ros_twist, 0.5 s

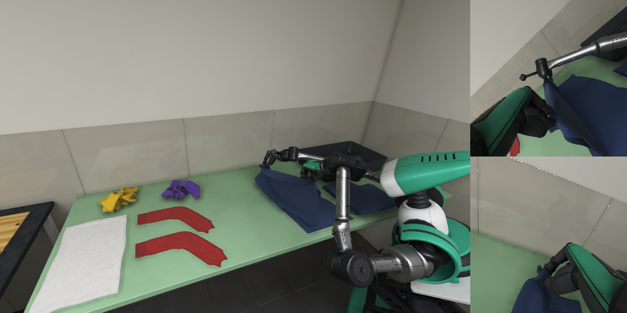R 850 -36 156, 46 6 -89, 71 -63 33, 0, tips 15 35 125, 22 50 125, 8 50 126, -13 47 122, -28 49 109. L 538 144 257, 19 -12 -97, -80 56 -22, 0, tips 15 -38 124, 22 -52 126, 3 -48 126, -12 -47 122, -27 -49 109. Base. Camera 348 998 774, 51 -73 -45, -82 -57 1

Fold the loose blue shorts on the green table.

right_twist: {linear: {x: -0.005, y: -0.007, z: -0.006}, angular: {x: 0.00, y: -0.12, z: -0.02}}
right_gripper: {position: 0.000}
right_thumb: {thumb_x: 0.000, thumb_y: 0.000, thumb_z: 0.000}
right_index: {index_x: 0.000, index_y: 0.000, index_z: 0.000}
right_middle: {middle_x: 0.000, middle_y: 0.000, middle_z: 0.000}
right_ring: {ring_x: 0.000, ring_y: 0.000, ring_z: 0.000}
right_little: {little_x: 0.000, little_y: 0.000, little_z: 0.000}
left_twist: {linear: {x: -0.008, y: -0.015, z: -0.022}, angular: {x: 0.01, y: -0.06, z: 0.01}}
left_gripper: {position: 0.000}
left_thumb: {thumb_x: 0.000, thumb_y: 0.000, thumb_z: 0.000}
left_index: {index_x: 0.000, index_y: 0.000, index_z: 0.000}
left_middle: {middle_x: 0.000, middle_y: 0.000, middle_z: 0.000}
left_ring: {ring_x: 0.000, ring_y: 0.000, ring_z: 0.000}
left_little: {little_x: 0.000, little_y: 0.000, little_z: 0.000}
cmd_vel: {linear: {x: 0.000, y: 0.001}, angular: {z: -0.001}}
